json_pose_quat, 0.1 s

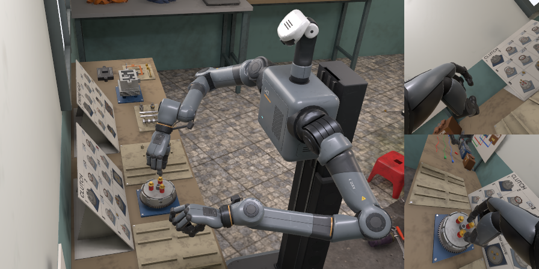R 513 -64 133, 0 1 -100, 61 80 1, 13, tips 17 26 124, 25 67 125, 6 44 75, -13 40 67. L 529 306 198, 64 -12 -75, -74 14 -66, 13, tips 17 -26 108, 26 -67 110, 6 -44 75, -13 -40 67. Base. Camera 731 1221 1154, -23 -80 -55, -97 25 4
{"right": {"position": [0.513, -0.064, 0.133], "rotation": [0.001, -0.320, -0.948, -0.004], "gripper": 0.013, "thumb": [0.017, 0.026, 0.124], "index": [0.025, 0.067, 0.125], "middle": [0.006, 0.044, 0.075], "ring": [-0.013, 0.040, 0.067]}, "left": {"position": [0.529, 0.306, 0.198], "rotation": [0.223, -0.599, 0.720, -0.270], "gripper": 0.013, "thumb": [0.017, -0.026, 0.108], "index": [0.026, -0.067, 0.110], "middle": [0.006, -0.044, 0.075], "ring": [-0.013, -0.040, 0.067]}, "base": [0.000, 0.000, 0.000]}

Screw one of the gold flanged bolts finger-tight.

{"right": {"gripper": 0.044, "thumb": [0.017, 0.004, 0.126], "index": [0.027, 0.089, 0.127], "middle": [0.006, 0.059, 0.110], "ring": [-0.013, 0.040, 0.066]}, "left": {"position": [0.529, 0.307, 0.198], "index": [0.026, -0.067, 0.109], "ring": [-0.013, -0.040, 0.066]}}
